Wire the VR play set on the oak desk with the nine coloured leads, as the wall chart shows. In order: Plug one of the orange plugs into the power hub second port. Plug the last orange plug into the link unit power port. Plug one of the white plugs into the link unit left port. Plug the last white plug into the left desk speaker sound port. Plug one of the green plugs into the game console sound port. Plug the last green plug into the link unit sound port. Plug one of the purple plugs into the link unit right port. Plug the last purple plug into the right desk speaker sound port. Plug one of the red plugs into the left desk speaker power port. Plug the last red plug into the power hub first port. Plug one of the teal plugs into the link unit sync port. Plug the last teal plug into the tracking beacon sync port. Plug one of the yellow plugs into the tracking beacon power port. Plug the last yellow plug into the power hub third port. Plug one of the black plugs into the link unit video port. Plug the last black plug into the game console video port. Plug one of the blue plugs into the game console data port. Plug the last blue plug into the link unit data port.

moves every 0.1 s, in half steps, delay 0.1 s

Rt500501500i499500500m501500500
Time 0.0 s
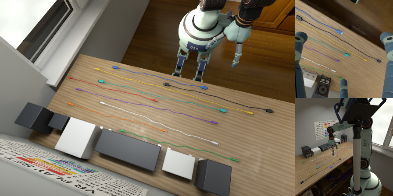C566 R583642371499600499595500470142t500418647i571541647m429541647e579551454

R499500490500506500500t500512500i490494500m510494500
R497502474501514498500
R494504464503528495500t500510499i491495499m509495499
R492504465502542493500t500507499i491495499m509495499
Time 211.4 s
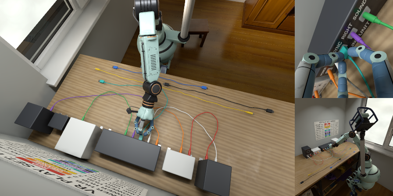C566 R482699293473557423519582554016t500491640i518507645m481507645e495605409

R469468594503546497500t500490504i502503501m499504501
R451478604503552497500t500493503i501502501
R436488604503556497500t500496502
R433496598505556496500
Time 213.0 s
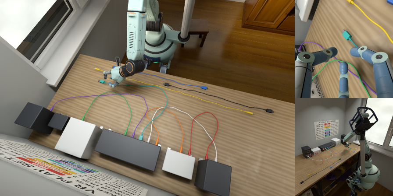C566 R429700374428567517565574484029t500477646i520511646m480511646e487597422

R490532509
R496510501
hold
hold
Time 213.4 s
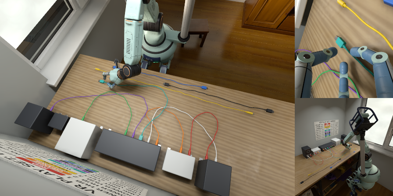C566 R427706376428567518565574483029t500477646i520511646m480511646e486599420

R486500502500502500500
R472500504
R462504507500504500500
R460506507
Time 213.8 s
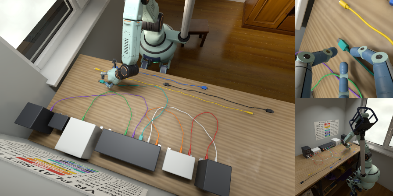C566 R422706376429567520565574482029t500477646i520511646m480511646e484600419

R463512509501502502500
R467516507499502502500
R476520505
R485520504
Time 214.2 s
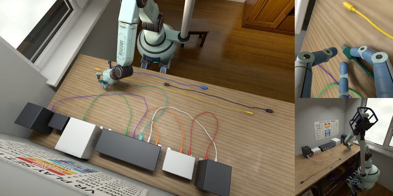C566 R415710378429567521564574481029t500477646i520511646m480511646e481602417

R492518502
R498514501
R500508500
hold
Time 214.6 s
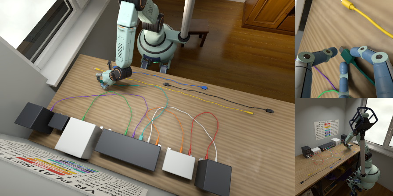C566 R414713378428567520564574481029t500477646i520511646m480511646e480603415

hold
R500502500
R500504500t500505500i497499500m503498500
hold
Rt500505500i496499500m504499500
Rt500503500i496499500m504499500
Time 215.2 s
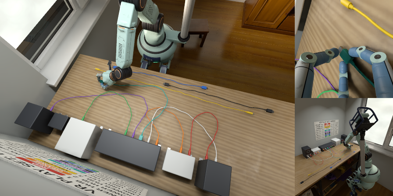C566 R414713378428567520564574481022t500482646i517509646m483509646e480603415

Rt500502499i498500499m502500499
Rt500508496i489495495m511495495
Rt500514492i481490488m519490488
Rt500515492i478489486m522488486
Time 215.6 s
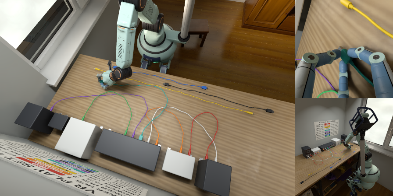C566 R414713378428567520564574481011t500491642i515505645m485505645e480603415

hold
Rt500505498i480494489m520493489
Rt500504498m520494489
R500496500
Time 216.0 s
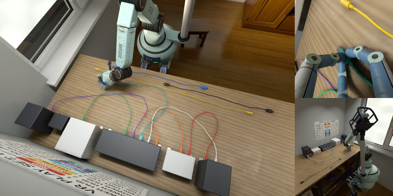C566 R414713378428567520564574481008t500494641i515504644m485504644e480603415

R500492500t500506496i477492486m523492486
R500492500t500513491i469488477m531488477
R500494500t500514490i468487475m532487475
R508496498m533488475
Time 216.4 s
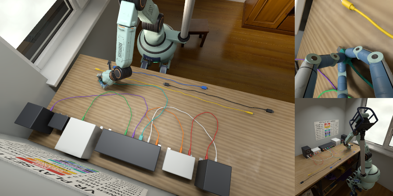C566 R414712378428567520564574481007t500495640i514503644m486503644e480603416

R515496496t500512492
R521496494i468488475
R525496493
R527492492t500511493i467488475m533488474
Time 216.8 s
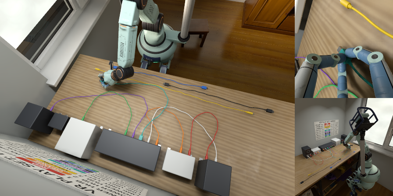C566 R418711377428567520564574481006t500496639i514503644m486503644e482602416

R524486491
R517480495
R512478497
R506480498m534489474
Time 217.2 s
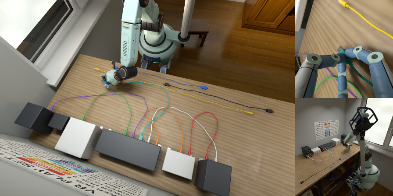C566 R422707376428567520564575481006t500496639i514503644m486503644e484600418

R502482499
hold
Rt500510494
Ri466489474
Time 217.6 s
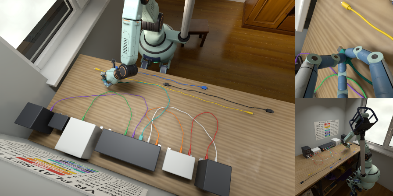C566 R422705376428567520564574481006t500496639i514503644m486504644e485599420

hold
R498496499
R491486492498496499500m535489473
R483476484493490496500
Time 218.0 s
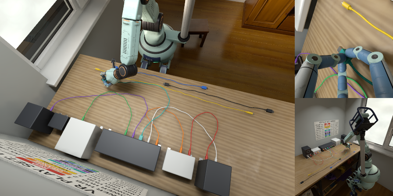C566 R421703375428567519564574481006t500496640i514504644m486504644e485599421

R472476475490478493500
R464480469491468490500
R460486464493460490500i466489473
R454490457493454491500t500509495i465489473
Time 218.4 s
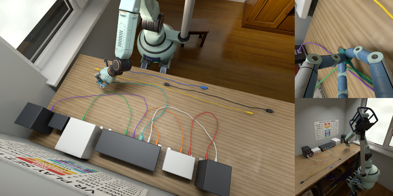C566 R414699368431573500572569492006t500496640i514504644m486504644e484595427

R454494457494454493500m535489472
R452496456495452497500t500508495
R454498455496452499500
R454500457498452501500i465489472m536489472
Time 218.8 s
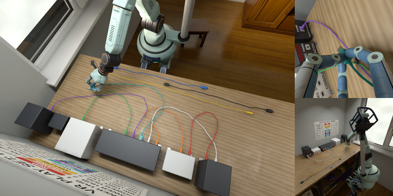C566 R404698358438574475573566516006t500496640i514504644m486504644e480595428

R454500457497452503500
R457502458495454504500
R465504464497460505500t500507496m536489471
R470502469497466505500
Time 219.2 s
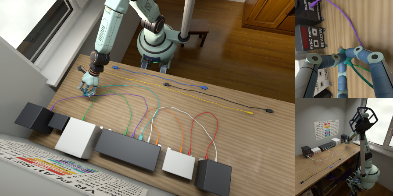C566 R396699349448572455563569537006t500496640i514504644m486504644e474598426

R471502471495470506500i464489472
R468502468494466508500
R464506461493460512500i464489471
R461508459492458515500
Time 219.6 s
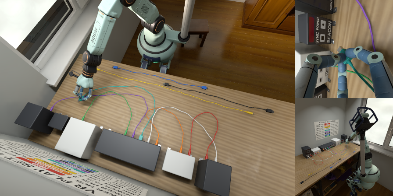C566 R390700341457568441547573550006t500496640i514504644m486504644e467603423

R461510459490456515500
R469510463489460513500t500506497
R474512466491466513500m537489470
R479514469493476510500
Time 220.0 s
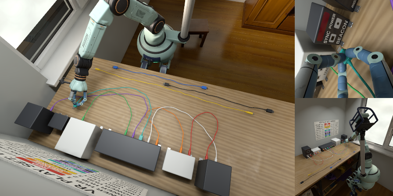C566 R383702333470560426524580556006t500496640i514504644m486504644e457610419

R482518468493486506500
R488512479
R495504491498498501500t500506497i463489470
hold
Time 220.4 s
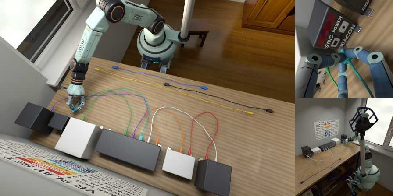C566 R381705328474558423518582555006t500496640i514504644m486504644e452615417

R500500500
hold
R497504490499500502500t500505497m537490469
R494506479499498502500
R493506475
